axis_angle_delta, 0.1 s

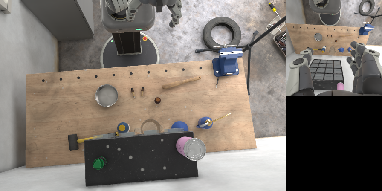R 353 134 789, 0 0 -100, 0 100 0, 124, tips 0 -80 179, 30 61 184, 0 67 183, -30 57 184. Camera 719 64 1436, -16 2 -99, 8 100 0

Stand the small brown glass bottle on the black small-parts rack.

position: 0.0 0.0 0.0; gripper: 11.4; thumb: 0.0 0.6 0.1; index: 0.0 -0.6 0.0; middle: 0.0 -0.5 0.0; ring: 0.0 -1.5 0.1
